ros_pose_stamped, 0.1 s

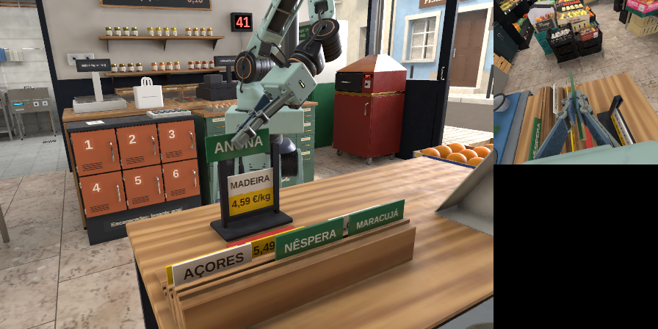R 590 -14 252, 41 -65 -64, -85 -52 -1, 4. Base. Camera 1234 43 391, -96 -7 -29, -6 100 -4
pose: {position: {x: 0.5903, y: -0.0136, z: 0.2518}, orientation: {x: 0.789, y: -0.446, z: 0.371, w: 0.201}}
gripper: {position: 0.0035}
base: {forward: 0.0000, left: 0.0000, turn_left: 0.000}

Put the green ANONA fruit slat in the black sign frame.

pose: {position: {x: 0.5398, y: -0.0132, z: 0.2618}, orientation: {x: 0.791, y: -0.442, z: 0.369, w: 0.208}}
gripper: {position: 0.0000}
base: {forward: 0.0001, left: 0.0000, turn_left: 0.000}
